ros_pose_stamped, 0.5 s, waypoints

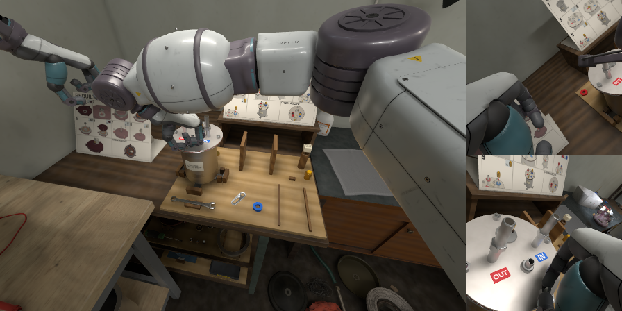R 649 244 227, 1 0 -100, 53 -85 0, 1, tips 25 41 133, 27 70 135, 9 56 86. L 629 510 372, 0 1 -100, -98 20 0, 11, tips 24 -36 133, 26 -80 135, 9 -54 93. Base. Head 11 40. Camera 227 16 577, 76 14 -64, 19 -98 0
right_pose: {position: {x: 0.6487, y: 0.2441, z: 0.2271}, orientation: {x: 0.961, y: 0.276, z: 0.004, w: 0.001}}
right_gripper: {position: 0.0013}
right_thumb: {thumb_x: 0.0246, thumb_y: 0.0414, thumb_z: 0.1329}
right_index: {index_x: 0.0272, index_y: 0.0701, index_z: 0.1350}
right_middle: {middle_x: 0.0087, middle_y: 0.0561, middle_z: 0.0865}
left_pose: {position: {x: 0.6292, y: 0.5103, z: 0.3722}, orientation: {x: -0.633, y: 0.774, z: 0.002, w: 0.002}}
left_gripper: {position: 0.0109}
left_thumb: {thumb_x: 0.0242, thumb_y: -0.0359, thumb_z: 0.1331}
left_index: {index_x: 0.0259, index_y: -0.0800, index_z: 0.1353}
left_middle: {middle_x: 0.0089, middle_y: -0.0544, middle_z: 0.0928}
base: {forward: 0.0000, left: 0.0000, turn_left: 0.000}
head: {pan: 0.189, tilt: 0.694}

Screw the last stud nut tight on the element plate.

right_pose: {position: {x: 0.6491, y: 0.2443, z: 0.2268}, orientation: {x: 0.961, y: 0.275, z: 0.003, w: 0.001}}
right_gripper: {position: 0.0031}
right_thumb: {thumb_x: 0.0137, thumb_y: 0.0413, thumb_z: 0.1329}
right_index: {index_x: 0.0372, index_y: 0.0714, index_z: 0.1351}
right_middle: {middle_x: 0.0087, middle_y: 0.0561, middle_z: 0.0857}
left_pose: {position: {x: 0.6296, y: 0.5098, z: 0.3721}, orientation: {x: -0.633, y: 0.774, z: 0.002, w: 0.002}}
left_gripper: {position: 0.0106}
left_thumb: {thumb_x: 0.0241, thumb_y: -0.0361, thumb_z: 0.1330}
left_index: {index_x: 0.0258, index_y: -0.0797, index_z: 0.1350}
left_middle: {middle_x: 0.0089, middle_y: -0.0544, middle_z: 0.0929}
base: {forward: -0.0001, left: -0.0003, turn_left: 0.000}
